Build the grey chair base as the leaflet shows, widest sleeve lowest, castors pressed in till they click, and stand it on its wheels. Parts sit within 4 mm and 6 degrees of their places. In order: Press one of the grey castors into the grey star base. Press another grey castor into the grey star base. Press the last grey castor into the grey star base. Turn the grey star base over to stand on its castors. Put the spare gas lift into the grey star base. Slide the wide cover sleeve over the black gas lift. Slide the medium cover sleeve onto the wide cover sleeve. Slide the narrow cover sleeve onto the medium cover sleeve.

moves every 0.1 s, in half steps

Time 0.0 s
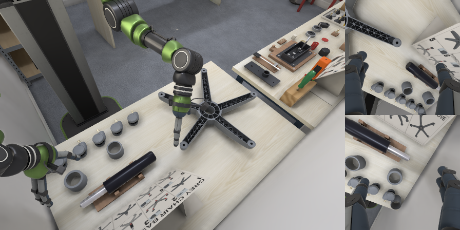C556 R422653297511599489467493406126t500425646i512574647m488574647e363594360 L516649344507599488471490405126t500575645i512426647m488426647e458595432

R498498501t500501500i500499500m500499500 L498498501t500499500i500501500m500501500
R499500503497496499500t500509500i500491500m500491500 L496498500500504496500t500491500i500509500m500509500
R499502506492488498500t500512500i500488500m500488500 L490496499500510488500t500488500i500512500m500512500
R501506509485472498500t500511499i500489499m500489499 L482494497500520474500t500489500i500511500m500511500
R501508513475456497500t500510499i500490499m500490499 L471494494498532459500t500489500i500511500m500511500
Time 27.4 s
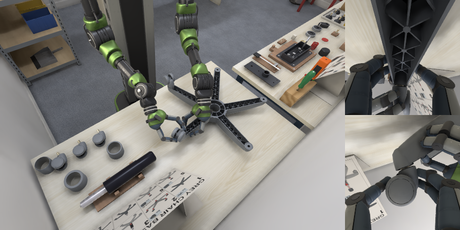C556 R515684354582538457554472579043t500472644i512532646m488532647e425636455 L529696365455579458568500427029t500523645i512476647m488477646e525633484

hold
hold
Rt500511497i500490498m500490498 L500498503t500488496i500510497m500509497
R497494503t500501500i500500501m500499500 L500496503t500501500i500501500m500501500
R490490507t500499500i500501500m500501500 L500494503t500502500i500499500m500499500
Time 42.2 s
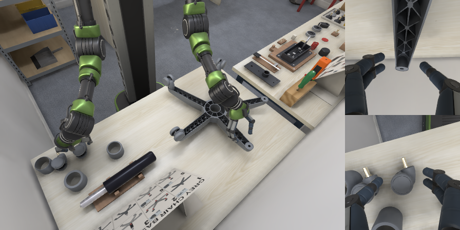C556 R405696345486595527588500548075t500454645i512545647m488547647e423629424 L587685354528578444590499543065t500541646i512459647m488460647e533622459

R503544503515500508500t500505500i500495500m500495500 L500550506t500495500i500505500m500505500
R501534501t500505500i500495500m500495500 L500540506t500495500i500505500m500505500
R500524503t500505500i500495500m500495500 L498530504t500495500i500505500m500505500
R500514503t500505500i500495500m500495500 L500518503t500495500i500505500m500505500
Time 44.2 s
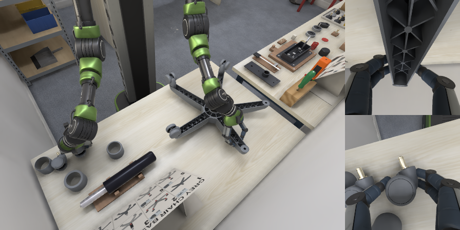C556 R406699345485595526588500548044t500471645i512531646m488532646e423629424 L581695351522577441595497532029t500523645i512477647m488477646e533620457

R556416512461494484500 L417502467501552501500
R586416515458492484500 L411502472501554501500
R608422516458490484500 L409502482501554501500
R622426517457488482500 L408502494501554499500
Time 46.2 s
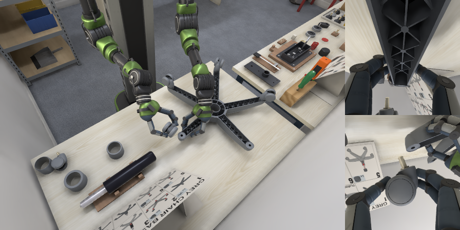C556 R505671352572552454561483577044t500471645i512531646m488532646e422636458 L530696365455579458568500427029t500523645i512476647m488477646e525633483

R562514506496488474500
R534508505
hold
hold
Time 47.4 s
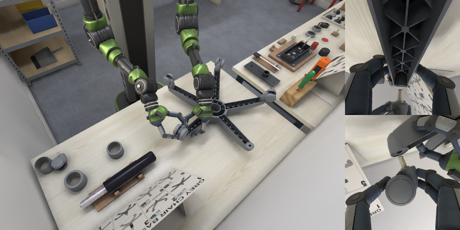C556 R517676353582538457554472579043t500471645i512531646m488532646e425636455 L530697365455579458568500427029t500523645i512476647m488477646e525633483

R500518503
R500518503
R500522503
R499528501
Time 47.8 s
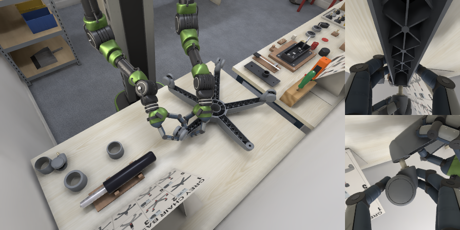C556 R517680353582538457554472579044t500471645i512531646m488532646e425636455 L530697365455579458568500427029t500523645i512476647m488477646e525633483

R499534501 Lt500478492i500521493
R499540501
R499540501
R499538501
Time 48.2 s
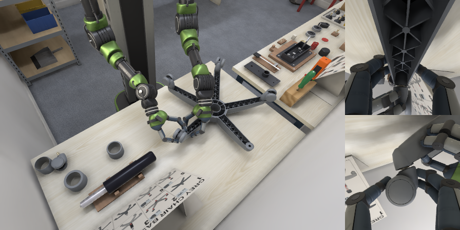C556 R517685353582537457554472579044t500471645i512531646m488532646e426636454 L530698365455579459568500427029t500524645i512477647m488478646e525633483

R500532503501500501500
R500520503
R500506503
R498494504
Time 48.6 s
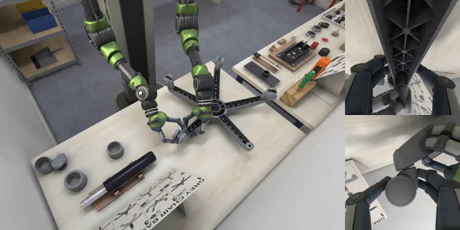C556 R517687353583537458554471579043t500471644i512532646m488532646e426636453 L530698365455579459568500427029t500524645i512477647m488478647e525633483

R498484504
R499478501
R499482501
hold
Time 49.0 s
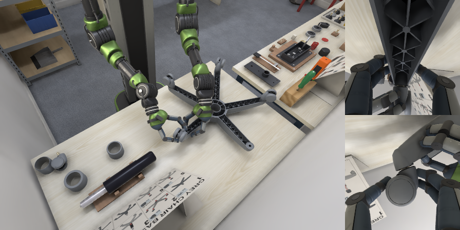C556 R517684353582539458554472579043t500471644i512532646m488532646e426636454 L530697365455579458568500427029t500524645i512477647m488478646e525633484

hold
R499494501
hold
hold
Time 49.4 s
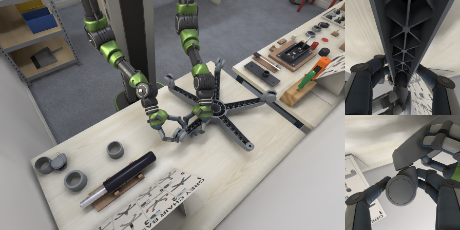C556 R517684353582539457554472579043t500471644i512531646m488532646e426636454 L530696365455579458568500427029t500524645i512477647m488478646e525633483

Rt500512497i500490498m500490498 Lt500488496i500510497m500509497
R496496504t500501500i500500501m500500501 L500498503t500501500i500501500m500501500
R490490507t500499500i500501500m500501500 L500494503500500500500t500502500i500499500m500499500
R478482512t500498500i500503500m500502500 L501486504t500503500i500498500m500498500
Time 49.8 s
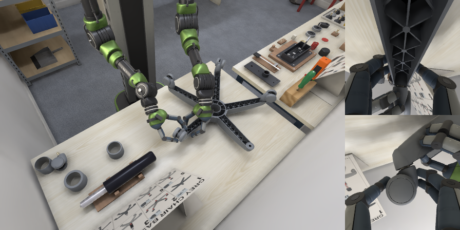C556 R516683353582539457554472579047t500470645i512533647m488534647e425636455 L530696365455579458568500426033t500526645i512475647m488476647e525633484

R458470519501500501500t500497500i500503499m500503499 L504466507500498500500t500503500i500497500m500497500
R435460523500502506500t500490500i500507500m500507499 L507444510499496499500t500507500i500492500m500492500
R413454516499504514500t500482501i500515500m500515500 L515424511499490499500t500515500i500485499m500484500
R396456504501506526500t500480501i500517500m500516500 L524418506499484501500t500520500i500480499m500479500
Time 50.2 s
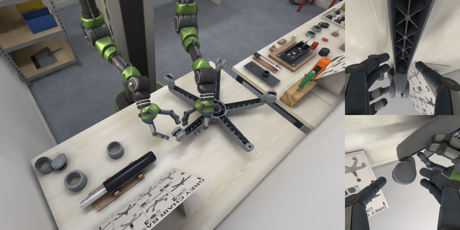C556 R506677356579542456557474578071t500456646i512544647m488545647e420636461 L532687366457579456570499429055t500537646i512464647m488464647e525634486

R382460488502508538500 L542430490499470501500
R373468475505510547500 L560452474500456500500
R366474467507512553500 L577472460500442500500
R362478463511512554500 L589486455500434500500
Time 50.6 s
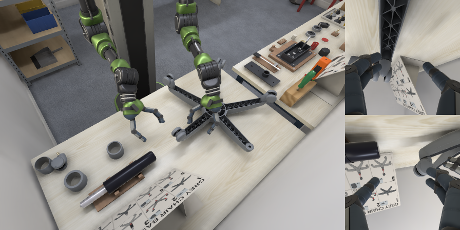C556 R485672352564562454566488575090t500446646i512553647m488553647e417636466 L541680362468579447585500448079t500549645i512452646m488452647e525633485

R360482461515510553500 L597492459500430500500
R359486460518510553500 L601496466500430500500
R359492460520510552500 L605496476500428500500
R359498460524508551500 L606496483499428499500
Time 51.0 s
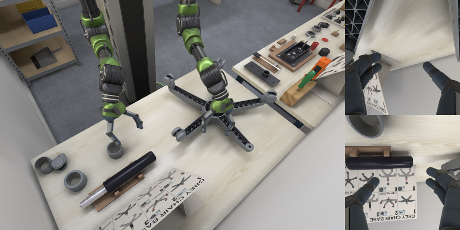C556 R465671347544579458570499571090t500446646i512553647m488553647e420636462 L556679356487579440598501479079t500549645i512452646m488452647e527631478

R359506457527508548500 L608498492500428497500
R359512457529508547500 L609498499500428497500
R361520458532506544500 L607500503499430499500
R362526460533506543500 L603502507500434500500
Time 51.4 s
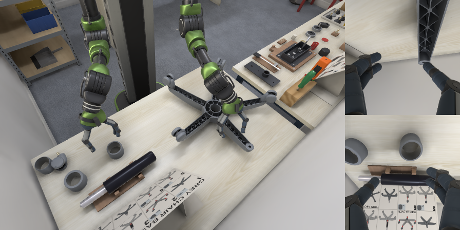C556 R439674339517595472572507569090t500446646i512553647m488553647e423636452 L577680355515579440597500524079t500549645i512452646m488452647e530627469

R363532459535506539500 L586502506500446500500
R363536459538506536500 L565502506501460499500
R366542459539504532500 L537500505
R368544460539504529500
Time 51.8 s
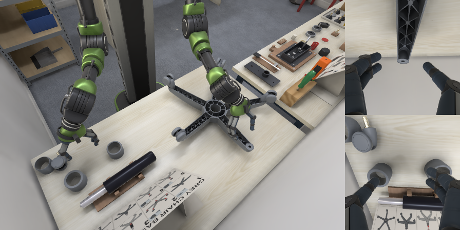C556 R416681333498600493573506568090t500446646i512553647m488553647e423633437 L587680356527579445590500544079t500549645i512452646m488452647e533623462

R372546462540502526500 L504498502500496500500
R380544465537502523500
R402538472532502517500 L500498503
R429528481522502513500
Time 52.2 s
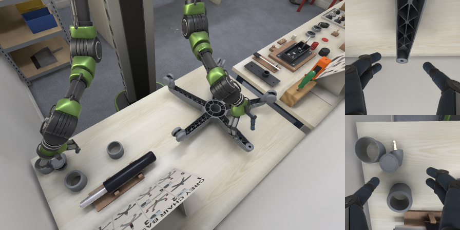C556 R399687328487598512573502568090t500446646i512553647m488553647e420627420 L587680356528579445589500545079t500549645i512452646m488452647e533623461

R458514489512502508500
hold
hold
hold
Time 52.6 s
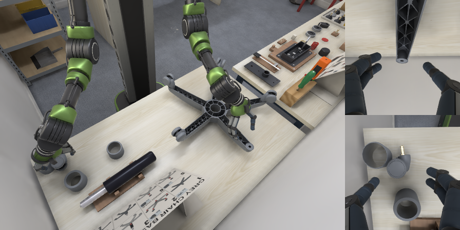C556 R394689326484597518573500568090t500446646i512553647m488553647e419625415 L587680356528579445589500545079t500549645i512452646m488452647e533623461

R500498503
hold
R500506503
R500516503
R501532504
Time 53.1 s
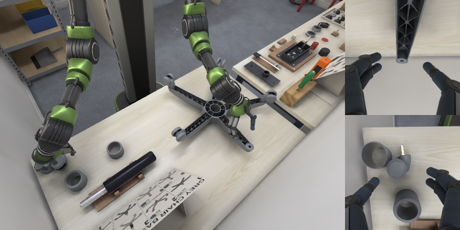C556 R393691326484597517573500568090t500446646i512553647m488553647e419625415 L587680356528579445589500545079t500549645i512452646m488452647e533623461

R501550504
R501560504
R501566504
R503558506
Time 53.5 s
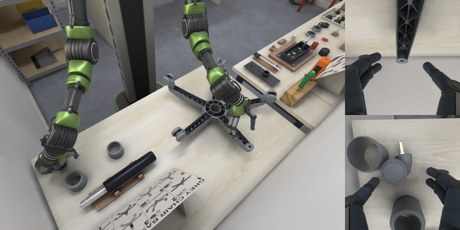C556 R394701327484597518574500568090t500446646i512553647m488553647e419623413 L587680356528579445589500545079t500549645i512452646m488452647e533623461

R505544509
R508528517
R514514531
R518504541
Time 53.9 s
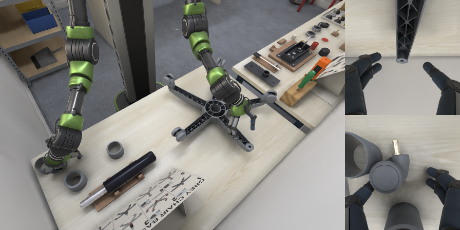C556 R395706329484597517573500568090t500446646i512553647m488553647e419624413 L587680356528579445589500545079t500549645i512452646m488452647e533623461

R521498548
R524498554
R525498555
R523498549
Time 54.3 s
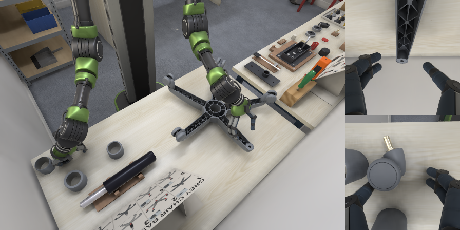C556 R399706337484597517573500568090t500446646i512553647m488553647e420628422 L587680356528579445589500545079t500549645i512452646m488452647e533623461

R518498541
R507492523
R494482505
R485466495
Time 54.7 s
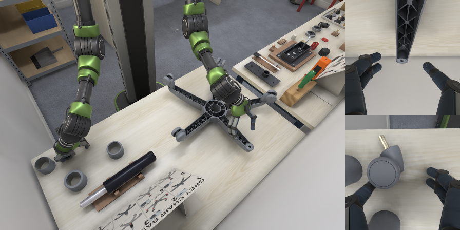C556 R400705341484597517573500568090t500446646i512553647m488553647e421630428 L587680356528579445589500545079t500549645i512452646m488452647e533623461

R482448498
R480438507499508499500
R478438520497518497500
R476448527497526497500
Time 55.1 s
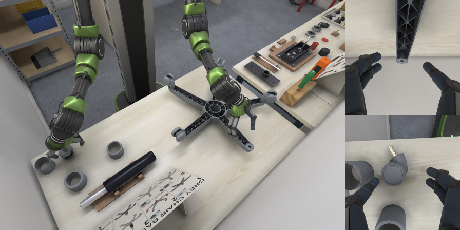C556 R396696342486597517577500564090t500446646i512553647m488553647e420631429 L587680356528579445589500545079t500549645i512452646m488452647e533623461

R477460526497528497500
R483474520497522497500
R491486514
hold
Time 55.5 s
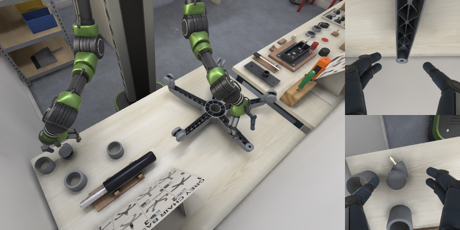C556 R394692345489598517584500555090t500446646i512553647m488553647e419632431 L587680356528579445589500545079t500549645i512452646m488452647e533623461

hold
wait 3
R497498500499494501500
R493498498499486501500
R490498498500476500500
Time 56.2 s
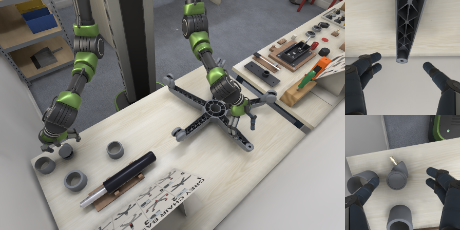C556 R393692344488598517582500557090t500446646i512553647m488553647e419632432 L587680356528579445589500545079t500549645i512452646m488452647e533623461

R487496498500470500500
R486498496500466500500
R486498496500466503500
R486498496499468501500
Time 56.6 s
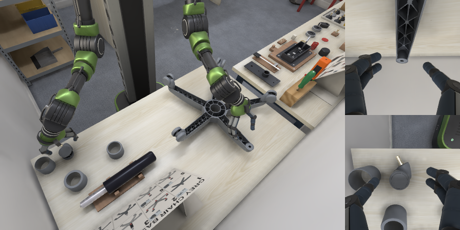C556 R391691344485598515571500570090t500446646i512553647m488553647e419633434 L587680356528579445589500545079t500549645i512452646m488452647e533623461

R489496497499474501500
R493498498500482500500
hold
hold
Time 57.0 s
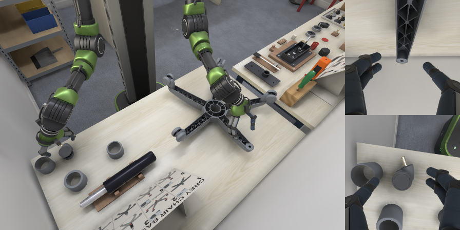C556 R389691343483598513563500578090t500446646i512553647m488553647e418633436 L587680356528579445589500545079t500549645i512452646m488452647e533623461

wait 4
R501496504
hold
hold
hold
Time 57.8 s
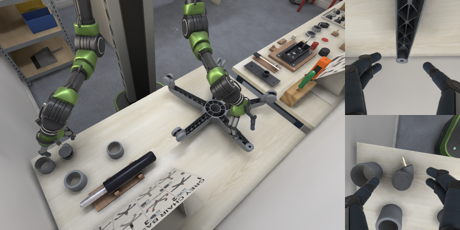C556 R390691343483598513562500578090t500446646i512553647m488553647e418633436 L587680356528579445589500545079t500549645i512452646m488452647e533623461

R501506501503500503500t500503500i500496500m500496500 L501506501t500496500i500505500m500504500
R501514501507500507500t500504500i500495500m500495500 L500516500t500495500
R503530500511500515500t500504500i500495500m500495500 L501534499t500495500i500505500m500505500
R504542499515500519500t500504500i500495500m500495500 L503548497t500495500i500505500m500505500
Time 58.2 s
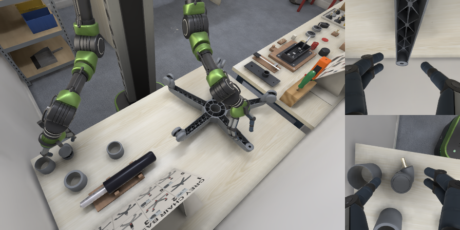C556 R390694343479596517562500578082t500450646i512548646m488548646e419633434 L587684356528579445589500545070t500544645i512457646m488456647e533622460

R504548499513500518500t500504500i500495500m500495500 L503556497t500495500i500505500m500505500
R503548500512500513500t500504500i500495500m500495500 L503556497499502501500t500495500i500505500m500505500
R501540501508500509500t500504500i500495500m500495500 L503550500t500495500i500505500m500505500
R500530503t500504500i500495500m500495500 L501542501t500495500i500505500m500505500
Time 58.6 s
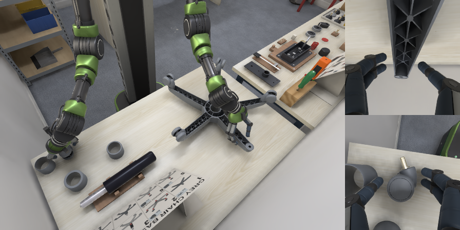C556 R390702343471593523562499578071t500454646i512542646m488542646e419631429 L588693355527579445590500544058t500538645i512463646m488462647e534620457

R500518503t500505500i500495500m500495500 L500530503t500495500i500505500m500505500
Rt500505500i500495500m500495500 L500520503t500495500i500505500m500505500
Rt500505500i500495500m500495500 Lt500495500i500505500m500505500
R501500501t500505500i500495500m500495500 Lt500495500i500505500m500505500
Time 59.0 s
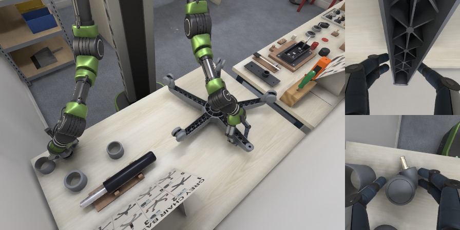C556 R390704343471593523562500578060t500460646i512537646m488537646e420631428 L588696355527579445590500544047t500532645i512468646m488468647e535618455

Rt500505500i500495500m500495500 Lt500495500i500505500m500505500
Rt500505500i500495500m500495500 Lt500495500i500505500m500506500
Rt500505500i500495500m500495500 Lt500495500i500505500m500506500
Rt500505500i500495500m500495500 Lt500495500i500505500m500506500
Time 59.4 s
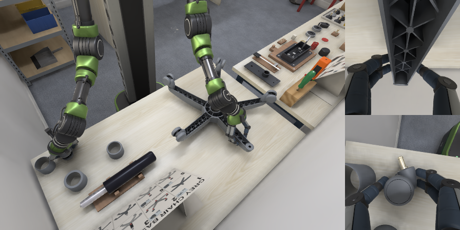C556 R390704343471593523562500578049t500466646i512531647m488531647e420630428 L588696355527579445590500544035t500527646i512474646m488474647e535618455

Rt500505500i500495500m500495500 Lt500499500i500505500m500506500
Rt500504499i500497500m500497500 Lt500501500i500500501m500506500
Rt500513497i500491498m500491498 Lt500491497i500506498m500506498
R500496503t500522493i500484496m500484496 Lt500481494i500512496m500511496
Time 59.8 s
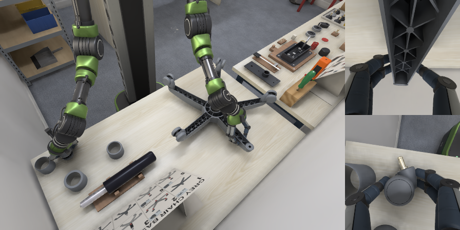C556 R390704343471593523562500578045t500468645i512530647m488530647e420630428 L588696355527579445590500544031t500525645i512477646m488477647e535618455

R500492503499500499500t500524492i500481495m500481495 L496498498500502500500t500474490i500517494m500516494
R500482503496500496500t500524492i500480494m500479494 L488498495500508500500t500476491m500517494
R501462504489500488500i500479494 L470498481500520500500i500518494m500518493
R507440505481500482500t500522493 L452498470500532500500t500477491
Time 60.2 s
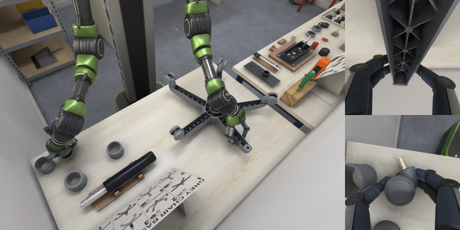C556 R390701343474594520562500578043t500470645i512530647m488530647e419631430 L585697353523579443592500539029t500524645i512477646m488477646e535619455

R528424507474500477500 L434498462500542500500m500518494
R552418510470502476500 L420498459500550500500
R584420513467502476500 L411498464499554499500
R610426515466502477500 L407498471497556500500
